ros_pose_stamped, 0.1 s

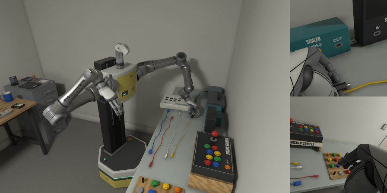R 381 -381 333, 18 18 -97, 94 -33 12, 104, tips 9 -10 133, 25 112 135, 7 113 135, -11 113 131. L 616 273 4, 12 -38 -92, -95 -31 0, 9, tips 17 -33 122, 18 -69 123, 7 -47 80, -11 -43 71. Base. Camera 1080 -1024 904, -53 71 -47, 80 60 -1
right_pose: {position: {x: 0.3812, y: -0.3810, z: 0.3333}, orientation: {x: -0.806, y: -0.579, z: -0.126, w: 0.019}}
right_gripper: {position: 0.1037}
right_thumb: {thumb_x: 0.0088, thumb_y: -0.0100, thumb_z: 0.1331}
right_index: {index_x: 0.0249, index_y: 0.1123, index_z: 0.1349}
right_middle: {middle_x: 0.0065, middle_y: 0.1127, middle_z: 0.1353}
right_ring: {ring_x: -0.0114, ring_y: 0.1131, ring_z: 0.1313}
left_pose: {position: {x: 0.6157, y: 0.2726, z: 0.0036}, orientation: {x: 0.791, y: -0.576, z: 0.166, w: 0.121}}
left_gripper: {position: 0.0092}
left_thumb: {thumb_x: 0.0167, thumb_y: -0.0326, thumb_z: 0.1219}
left_index: {index_x: 0.0182, index_y: -0.0689, index_z: 0.1234}
left_middle: {middle_x: 0.0070, middle_y: -0.0471, middle_z: 0.0797}
left_ring: {ring_x: -0.0108, ring_y: -0.0435, ring_z: 0.0713}
base: {forward: 0.0000, left: 0.0000, turn_left: 0.000}

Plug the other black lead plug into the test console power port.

right_pose: {position: {x: 0.3814, y: -0.3810, z: 0.3332}, orientation: {x: -0.806, y: -0.579, z: -0.126, w: 0.019}}
right_thumb: {thumb_x: 0.0088, thumb_y: -0.0099, thumb_z: 0.1331}
left_pose: {position: {x: 0.6157, y: 0.2723, z: 0.0031}, orientation: {x: 0.791, y: -0.575, z: 0.166, w: 0.121}}
left_gripper: {position: 0.0038}
left_thumb: {thumb_x: 0.0167, thumb_y: -0.0366, thumb_z: 0.1219}
left_index: {index_x: 0.0182, index_y: -0.0649, index_z: 0.1234}
left_middle: {middle_x: 0.0070, middle_y: -0.0471, middle_z: 0.0789}
left_ring: {ring_x: -0.0108, ring_y: -0.0435, ring_z: 0.0714}
base: {forward: 0.0001, left: 0.0001, turn_left: -0.001}
